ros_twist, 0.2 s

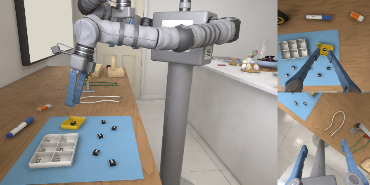R 399 -115 275, 0 0 -100, 2 -100 0, 124. L 714 -73 93, 20 -16 -97, -87 -49 -10, 28. Camera 1127 506 326, -78 -56 -28, -59 81 4

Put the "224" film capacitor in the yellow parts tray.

right_twist: {linear: {x: 0.000, y: 0.000, z: 0.000}, angular: {x: 0.00, y: 0.00, z: 0.00}}
right_gripper: {position: 0.124}
left_twist: {linear: {x: 0.001, y: 0.002, z: 0.011}, angular: {x: 0.00, y: 0.00, z: 0.00}}
left_gripper: {position: 0.028}
